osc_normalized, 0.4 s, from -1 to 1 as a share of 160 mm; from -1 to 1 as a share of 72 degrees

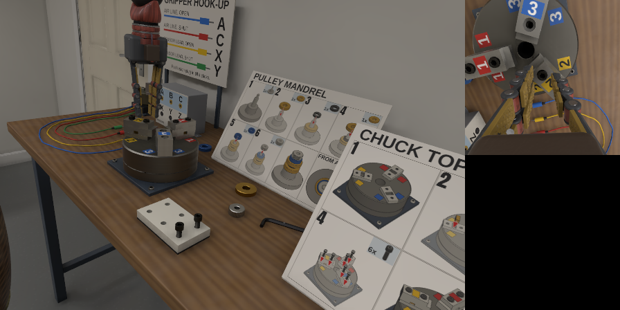R 512 -193 166, 0 0 -100, -83 56 0, 26. Camera -149 -656 408, 87 28 -41, 35 -93 11

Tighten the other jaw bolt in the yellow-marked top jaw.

[-0.007, 0.072, 0.011, 0.007, -0.002, 0.689, 0.60]
